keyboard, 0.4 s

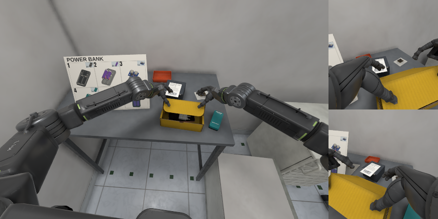R 165 481 457, -58 81 6, 11 0 99, 70, tips 13 -1 105, 20 82 105, 6 82 105, -8 34 56, -18 33 50. L 24 483 474, 59 81 -4, -12 3 -99, 75, tips 13 5 105, 20 -80 107, 5 -84 105, -8 -34 55, -18 -33 50. Base. Head 7 50. Camera 1502, 0 77 64, 100 0 0

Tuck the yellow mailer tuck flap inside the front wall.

R> d3 f12 s9 k9 e2 j1 z7 thumb -1 -6 0 index 0 3 0 middle 0 4 0 L> a2 f13 s4 k10 e2 j2 z3 thumb 0 4 -1 index 0 -3 0 middle 0 -4 0 ring 0 -1 0 little 0 1 0
